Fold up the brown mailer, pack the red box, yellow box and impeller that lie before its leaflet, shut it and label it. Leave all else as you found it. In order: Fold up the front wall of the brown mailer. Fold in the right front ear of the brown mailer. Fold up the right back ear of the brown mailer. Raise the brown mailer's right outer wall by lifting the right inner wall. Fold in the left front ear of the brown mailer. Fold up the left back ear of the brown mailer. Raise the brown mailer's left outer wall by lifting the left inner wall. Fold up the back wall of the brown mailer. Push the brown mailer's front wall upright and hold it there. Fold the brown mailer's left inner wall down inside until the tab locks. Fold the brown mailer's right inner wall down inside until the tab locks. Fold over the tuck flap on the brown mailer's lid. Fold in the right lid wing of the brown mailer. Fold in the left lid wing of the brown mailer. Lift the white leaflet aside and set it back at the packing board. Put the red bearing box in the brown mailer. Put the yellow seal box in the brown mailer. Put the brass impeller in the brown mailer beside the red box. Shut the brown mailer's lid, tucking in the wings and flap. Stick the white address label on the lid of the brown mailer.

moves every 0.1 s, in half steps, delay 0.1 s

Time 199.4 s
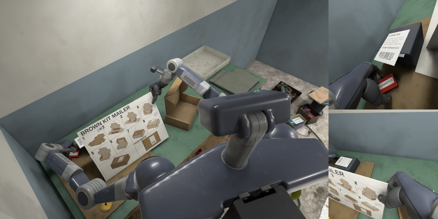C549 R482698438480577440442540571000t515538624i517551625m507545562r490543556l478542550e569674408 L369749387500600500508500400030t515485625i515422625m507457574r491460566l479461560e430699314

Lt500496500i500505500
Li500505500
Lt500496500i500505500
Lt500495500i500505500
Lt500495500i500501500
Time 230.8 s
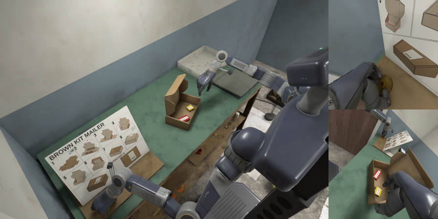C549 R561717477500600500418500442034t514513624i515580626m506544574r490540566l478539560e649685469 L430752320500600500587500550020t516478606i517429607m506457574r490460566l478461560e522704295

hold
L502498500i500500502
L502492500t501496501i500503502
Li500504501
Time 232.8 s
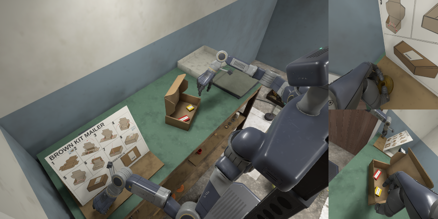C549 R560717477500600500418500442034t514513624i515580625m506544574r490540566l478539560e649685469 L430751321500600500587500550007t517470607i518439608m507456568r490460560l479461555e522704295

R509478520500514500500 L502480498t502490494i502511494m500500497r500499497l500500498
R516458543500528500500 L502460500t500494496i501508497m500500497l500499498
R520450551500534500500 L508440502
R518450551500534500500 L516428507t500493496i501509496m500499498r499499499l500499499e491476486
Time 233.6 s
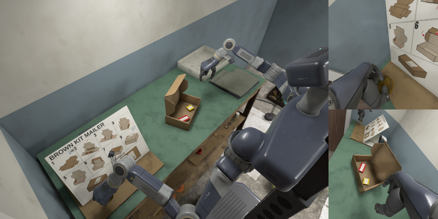C549 R564700494501600500402501482034t514513624i515580626m506544574r490540566l478539560e654676472 L437730326500600500589500546007t518469607i519439609m507455563r490458557l478459551e521699290

R485462531500532502500 L578474567500520500500t501486492i502516491e514512499
R483462531502534502500 L579478571500522500500e512512500
R483462527500534500500 L577482573500526502500i501515491e508514504
R481462527500534500500 L575486577500528504500e506514506
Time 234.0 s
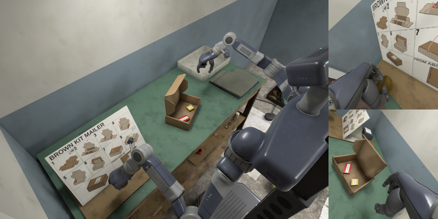C549 R560692501500600500400500507034t514513624i515580625m506544574r490540566l478539560e651669473 L454725342498600500595501530007t517469607i518439609m507455563r490457556l478458551e525702290

R481462529502534500500 L575490579500530506500e504514510
R483464527502532500500 L575492579500532506500e502512512
R491478516500518500500 L575492579500532506500e495510514
R500492504500506502500 L575490579502532506500e491508520
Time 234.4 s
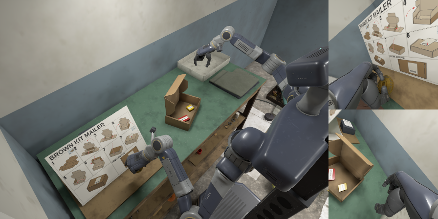C549 R556685507501600500404501528034t514513624i515580625m506544574r490540566l478539560e647663473 L470723359493600500600507507007t517469607i519439610m507455563r490457556l478458551e525705292

R502498498 L573490579502532506500e485508523
L573492579500532506500e479504529
L573492579500532506500e473502535
L573492577500530506500e468502543
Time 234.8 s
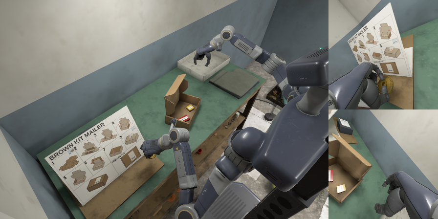C549 R556685507500600500404500529034t514513624i515580626m506544574r490540566l478539560e647663473 L485722376489599503598512483007t517469607i519439610m507455563r490457556l478458551e521706298

L573492577500528504500e464502555
L573494577500528500500e464500565
L573494577500526498500e463500573
L571494577500526498500e467498581
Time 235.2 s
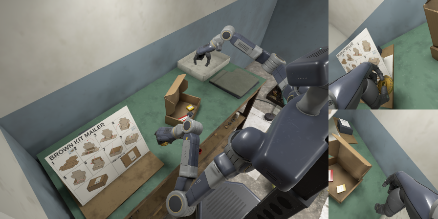C549 R556685507500600500404500529034t514513624i515580626m506544574r490540566l478539560e647663473 L501721394488599505592513463007t517469607i519439610m507455563r490457556l478458551e513706312

L571492577500526498500t504486492e471496587
L573494575498524498500e477494591
L573494577500524498500e482492593
L573494577500526498500e491490592
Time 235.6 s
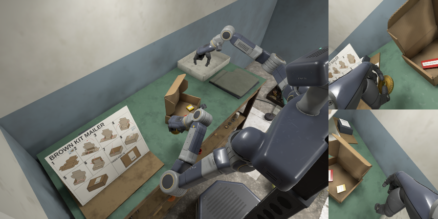C549 R556685507500600500404500529034t514513624i515580625m506544574r490540566l478539560e647663473 L517720411490599506584511446007t519469607i519439610m507455563r490457556l478458551e508705332

L573492577500526498500e497488590
L571492575500524498500e503486588
L569494577500524498500e507484586
L565496577498524496500e511484580
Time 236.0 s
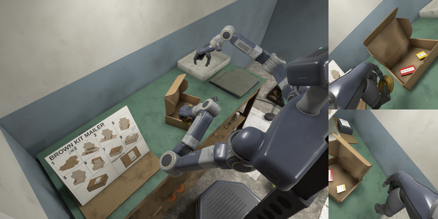C549 R556685507500600500404500529034t514513624i515580626m506544574r490540566l478539560e647663473 L532719428493600506572509432007t519470607i519439610m507455563r490457556l478458551e509701352

L549498578498520496500e513482571
L533502581498516496500e516482563
L519506583496512496500e516480557
L509510582496510496500e516478553
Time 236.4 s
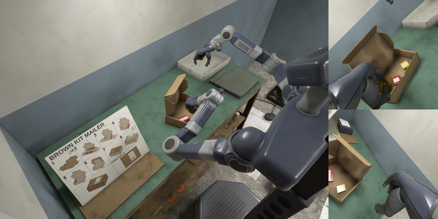C549 R556685507500600500404500529034t514513624i515580625m506544574r490540566l478539560e647663473 L541720446497600504563505423007t519470607i519439610m507455563r490457556l478458551e512697367

L503510584496510494500
L501508578496510494500
L500504546
L500500512500502500500
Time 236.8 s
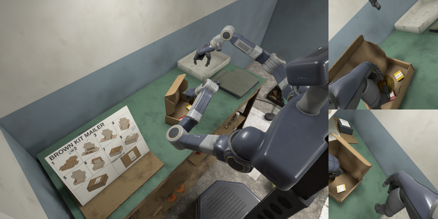C549 R556685507500600500404500529034t514513624i515580626m506544574r490540566l478539560e647663473 L542722462500600500558500419007t519469607i519439610m507455563r490457556l478458551e516693376

hold
hold
hold
L498498498
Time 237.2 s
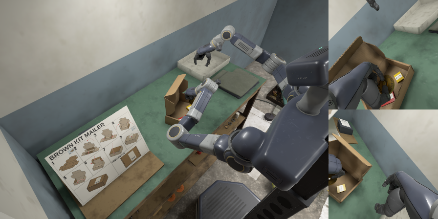C549 R556685507500600500404500529034t514513624i515580626m506544574r490540566l478539560e647663473 L542722462500600500558500418007t519469607i519439610m507455563r490457556l478458551e516693376

L498498498
R498500496 L494500496
hold
hold
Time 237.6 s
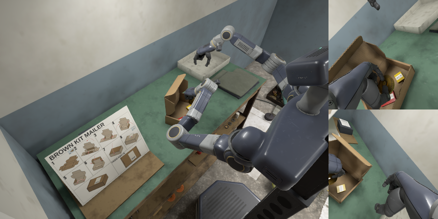C549 R555685507500600500404500529034t514513624i515580626m506544574r490540566l478539560e647663473 L541722462500600500558500418007t519469607i519439610m507455563r490457556l478458551e516693376

hold
hold
L469518513
L439540526
L435552526e495510486
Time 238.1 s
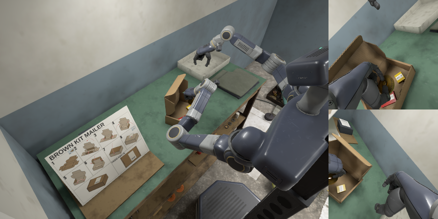C549 R556685507499600500404500529034t514513624i515580626m506544574r490540566l478539560e647663473 L537725464500600500558500418007t519469607i519439610m507455563r490457556l478458551e515695374

L449558518e498512488
L474568509e506520488
L492572502
L500568498t500486492i502516490
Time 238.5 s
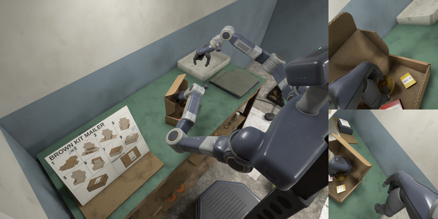C549 R555685507500600500404500529034t514513624i515580626m506544574r490540566l478539560e647663473 L528739468500600500558500418007t519469607i519439610m507455563r490457556l478458551e516699372

L502560496
L500548496
L500536498
L500518498
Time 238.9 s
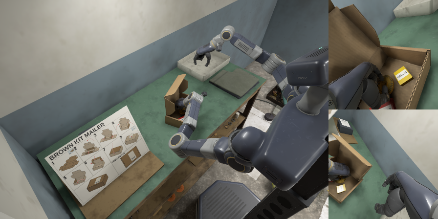C549 R555685507500600500404500529034t514513624i515580625m506544574r490540566l478539560e647663473 L528752468500600500558500418007t518469607i518439609m507455563r490457556l478458551e519703370

L502504498t501489495i503512493
Lt500496498i500504499
Lt500501500i499499501
Lt500502500i499497501
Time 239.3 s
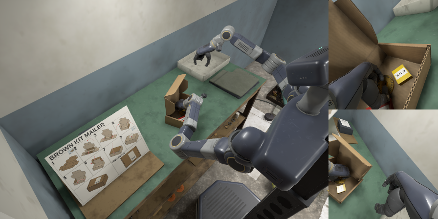C549 R556685507500600500404500529034t514513624i515580626m506544574r490540566l478539560e647663473 L528753468500600500558500418007t518470608i518439609m507455563r490457556l478458551e519704370

Lt500504500i499496500
Lt500505500i499495500
Lt499504500i499493499m500501505r500502503l500500503
Lt499503499m500502507r500503504l500501503
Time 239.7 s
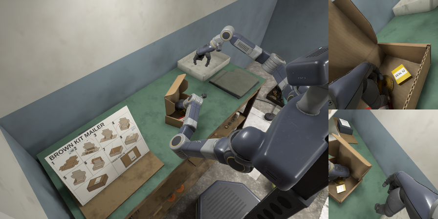C549 R555685507500600500404500529034t514513624i515580626m506544574r490540566l478539560e647663473 L528753468500600500558500418014t518474607i517435609m507455563r490457556l478458551e519704370

Li500497499m500502508r500501505l501502506
Lt499501499i500500499m500500506r500501503
Lm500499504l500500503
L500494498r500500502l500500502
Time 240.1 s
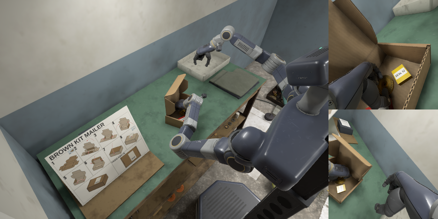C549 R555685507500600500404500529034t514513624i515580626m506544574r490540566l478539560e647663473 L528753468500600500558500418017t517476606i517431608m507457572r490459561l479460557e519704370

L500486498m500500502r500500502l500500502
L500468498t500499500r500500502l501501502e490484506
L500450496r500500502e486478507
L498432496r500500502e486472511
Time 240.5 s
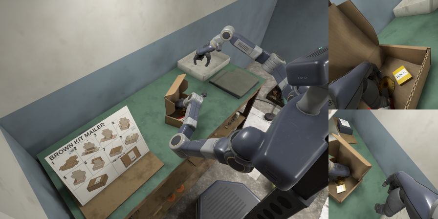C549 R555685507500600500404500529034t514513624i515580626m506544574r490540566l478539560e647663473 L528749468500600500558500418017t517476606i517431608m507457574r490460564l479461559e518701370

L502416496r500500502e485468513
L515416487e488470512
L531426475e492478510
L547438462e494486506
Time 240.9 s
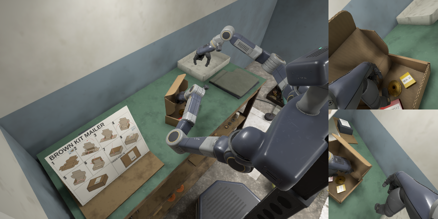C549 R555685507500600500404500529034t514513624i515580626m506544574r490540566l478539560e647663473 L530732466500600500558500418016t517475606i517431608m507457574r490460566l479461559e515695372

L556446450
L545454432
L525462417
L512468406e480508455
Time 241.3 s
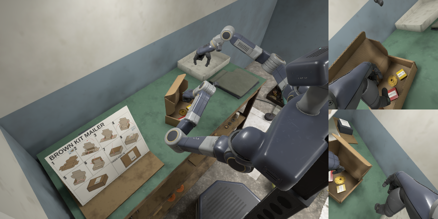C549 R556685507499600500404500529034t514513624i515580626m506544574r490540566l478539560e647663473 L540720454500600501558501418016t517475606i517431608m507457574r490460566l479461559e513696369

L503472408e480506453
L500484442e487504471
L501496478
hold
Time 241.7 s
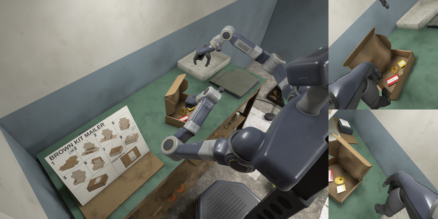C549 R555685506500600500404500529034t514513624i515580626m506544574r490540566l478539560e647663473 L541716439500600501558501418016t517475606i517431608m507457574r490460566l479461559e510697362

hold
hold
hold
L502500496
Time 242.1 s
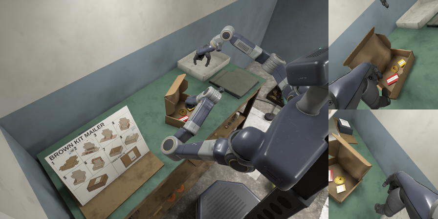C549 R555685507500600500404500529034t514513624i515580626m506544574r490540566l478539560e647663473 L541716439500600500558500418016t517475606i517431608m507457574r490460566l479461559e510697362

hold
hold
L502498498
hold
hold
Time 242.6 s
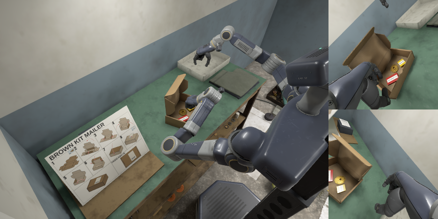C549 R555685507500600500404500529034t514513624i515580625m506544574r490540566l478539560e647663473 L541716439500600500558500418016t517475606i517431608m507457574r490460566l479461559e510697362

Lt501500501i500499502
Lt501506509i498492511
Lt501519517i498478517
Lt501529516i499470513
Lt498530508i500476505
Lt499519501
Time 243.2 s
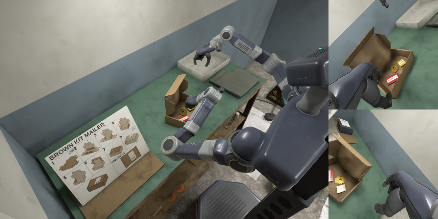C549 R555685507500600500404500529034t514513624i515580626m506544574r490540566l478539560e647663473 L541716439500600500558500418052t518498624i515404625m507457574r490460566l479461559e510697362

Lt497509499i500494499
Lt498503499
hold
Lt500501500
R487492481500502498500t500492500i500508500 L494500490506496496500t500491501i500508502
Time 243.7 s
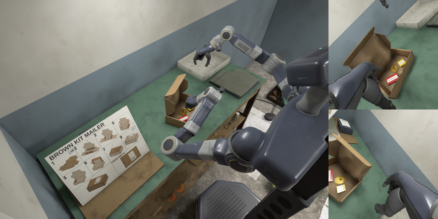C549 R555685507500600500404500529034t514513624i515580626m506544574r490540566l478539560e647663473 L541716439500600500558500418071t515512623i515395624m507457574r490460566l479461559e510697362

R462482457500506498500t500484500i500517500e468478499 L485500477515490487500t500489501i500511501
R442474438500508498500e458470496 L477502467521484481500t500486501i500512501
R437474432500508498500 L473500463525482479500i500512500
R439480432500508498500 L475500463525482479500i500512500
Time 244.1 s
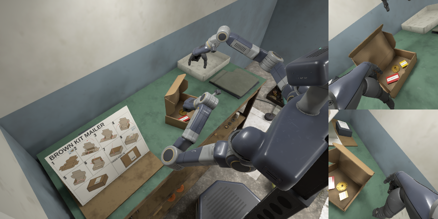C549 R545681496501600500406501533057t514498624i515596626m506544574r490540566l478539560e639658472 L537716434512598515566503425051t515498626i515409625m507457574r490460566l479461559e511705349

R440490436500508498500 L477502465525484481500i500512500
R442498440500508498500 L479502467523484481500t500498498i500512500
R444506440500506498500e447486484 L479502467523484481500t500492499i500512500e549546422
R444512440500506498500e449488482 L477502465525482481500t500489500i500512500e563546422
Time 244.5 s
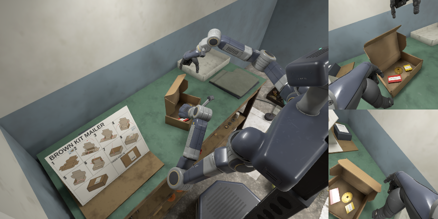C549 R531680482503600499408503539058t514497624i515597626m506544574r490540566l478539560e628655469 L532716427523591534576505435038t515494624i515424625m507457574r490460566l479461559e520717331

R444514440500506500500e445496478 L477504465523482479500t500489500i500512500
R458510452498504500500e457500482 L485502473519488485500t500489500i500511500e566536452
R483504477 L494500488t500490500i500506500e537514477
R500500496 Lt500490500i500504500
